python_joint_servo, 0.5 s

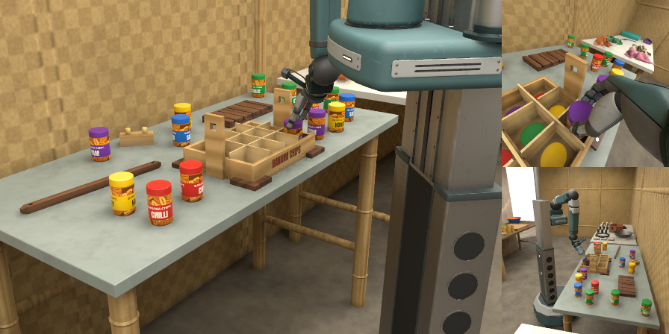R joints 86 67 120 -52 41, 124 -473 97, 41 -22 -89, -47 -88 0, 47, tips 15 14 124, 21 76 125, 4 77 125. Torso joints 829. Base. Camera 439 1033 572, -12 -92 -37, -99 13 -1
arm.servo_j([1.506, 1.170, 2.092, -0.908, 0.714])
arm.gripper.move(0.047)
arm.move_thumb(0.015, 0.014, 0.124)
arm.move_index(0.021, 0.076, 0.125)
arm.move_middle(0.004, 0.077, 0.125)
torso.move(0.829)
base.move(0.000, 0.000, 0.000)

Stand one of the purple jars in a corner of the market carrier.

arm.servo_j([1.507, 1.170, 2.093, -0.911, 0.713])
arm.gripper.move(0.060)
arm.move_thumb(0.015, 0.007, 0.125)
arm.move_index(0.021, 0.083, 0.125)
arm.move_middle(0.004, 0.084, 0.125)
base.move(0.000, 0.000, 0.001)
